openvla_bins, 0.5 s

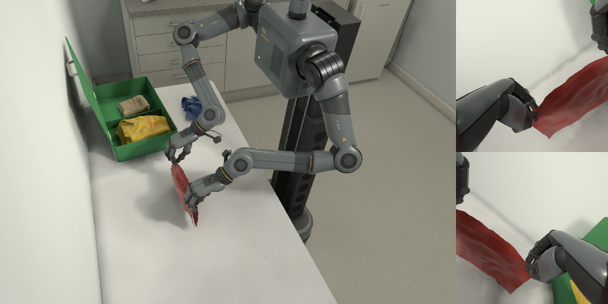R -195 30 1327, -27 75 60, -88 5 -47, 0, tips 17 42 122, 24 58 124, 6 59 124, -13 54 121. L -111 171 1193, -28 75 60, 88 -5 47, 0, tips 17 -42 121, 25 -59 123, 6 -59 123, -13 -56 121. Base. Camera 1106, 5 -71 -70

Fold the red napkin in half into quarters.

154 137 153 125 120 136 0 128 128 128 128 128 128 128 128 128 128 128 128 153 137 153 124 121 134 0 128 128 128 128 128 128 128 128 128 128 128 128 128 128 128
